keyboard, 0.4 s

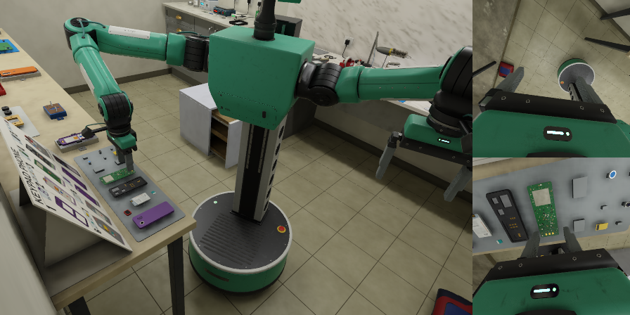R -317 618 784, 1 100 2, -69 0 73, 50. L 367 331 421, 0 100 0, -90 0 43, 110. Base. Camera 1521, 5 58 81, 100 -9 0

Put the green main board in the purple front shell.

R> d4 f6 s2
